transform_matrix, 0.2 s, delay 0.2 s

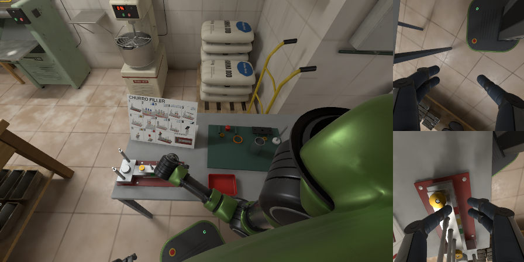R 431 -67 911, 0 9 -100, -82 56 5, 28, tips 0 -20 144, 12 25 146, -12 25 146. L 138 217 892, 27 -2 -96, -96 7 -27, 70, tips 0 44 145, 12 -43 147, -12 -43 147. Base. Head -28 54. Camera 95 -32 1731, 51 -27 -81, -47 -88 0
right matrix: -0.566 -0.824 0.003 0.431 -0.821 0.564 0.091 -0.067 -0.077 0.049 -0.996 0.911; gripper: 0.028; thumb: 0.000 -0.020 0.144; index: 0.012 0.025 0.146; middle: -0.012 0.025 0.146
left matrix: -0.076 -0.959 0.272 0.138 -0.997 0.073 -0.022 0.217 0.001 -0.273 -0.962 0.892; gripper: 0.070; thumb: 0.000 0.044 0.145; index: 0.012 -0.043 0.147; middle: -0.012 -0.043 0.147
base: 0.000 0.000 0.000
head: -0.487 0.949

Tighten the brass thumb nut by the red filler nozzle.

right matrix: -0.565 -0.825 0.002 0.436 -0.821 0.563 0.093 -0.096 -0.077 0.051 -0.996 0.910; gripper: 0.037; thumb: 0.000 -0.030 0.147; index: 0.012 0.024 0.146; middle: -0.012 0.024 0.146
left matrix: -0.076 -0.959 0.272 0.139 -0.997 0.073 -0.022 0.217 0.001 -0.273 -0.962 0.892
